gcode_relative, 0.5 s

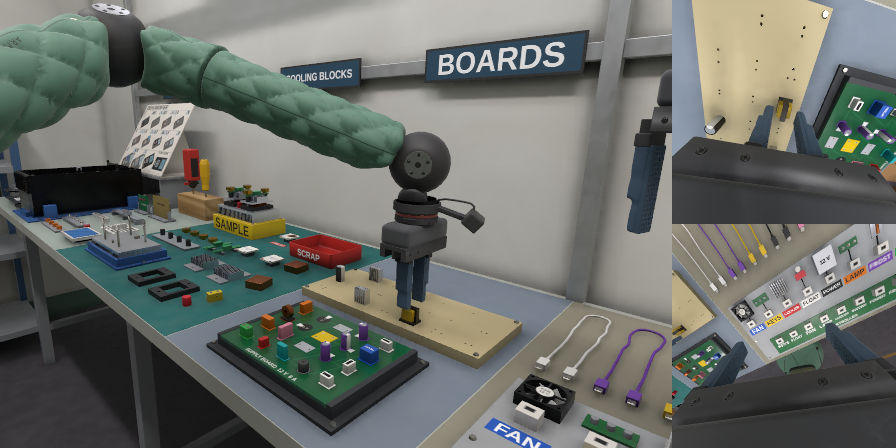R 740 8 231, 0 0 -100, 0 -100 0, 110. L 739 364 46, 0 0 -100, -96 -29 0, 30. Camera 332 -116 308, 48 85 -23, 87 -49 1

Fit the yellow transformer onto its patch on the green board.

T1 G91 G1 X0.0 Y-0.2 Z0.0
T2 G91 G1 X0.1 Y-0.1 Z-19.0
